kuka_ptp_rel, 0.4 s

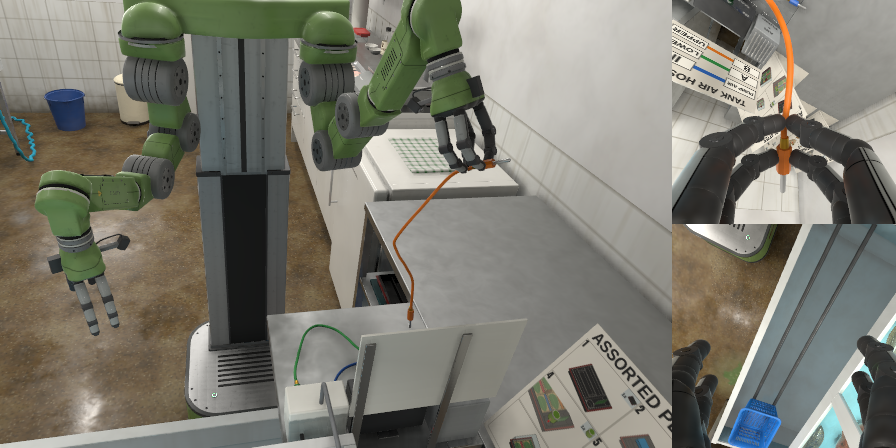R joints 20 -23 84 57 105 165 58, 443 -328 981, -1 0 -100, 90 44 0, 126, tips 18 -74 147, 18 74 147, -18 74 147, -18 -74 147. L joints 12 34 94 21 93 163 30, 577 354 1349, 44 31 -84, -57 82 0, 0, tips 18 8 145, 18 -6 145, -18 -11 146, -18 12 146. Torso joints 740. Base. Camera 1242 -55 1694, -80 22 -55, 21 97 8

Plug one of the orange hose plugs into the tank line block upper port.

; hold
